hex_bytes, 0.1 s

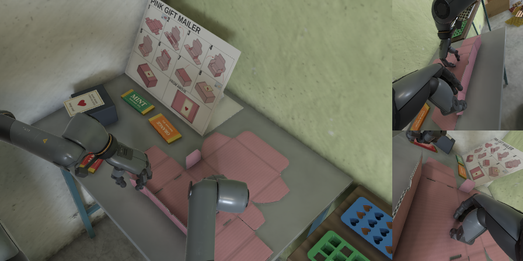R 41 1006 604, 1 100 -1, -22 1 98, 25, tips 16 25 123, 25 66 123, 6 68 124, -15 70 121. L -168 924 617, -5 100 2, -100 -5 1, 23, tips 17 -19 124, 25 -59 125, 6 -59 125, -14 -58 121. Base. Camera 1024, 0 75 66, 100 0 0

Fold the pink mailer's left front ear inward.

800800800800800800C338008008008008008008008008008008008007F584E81F8437C895ECDF8008008007FE813801800813800802813800800800800
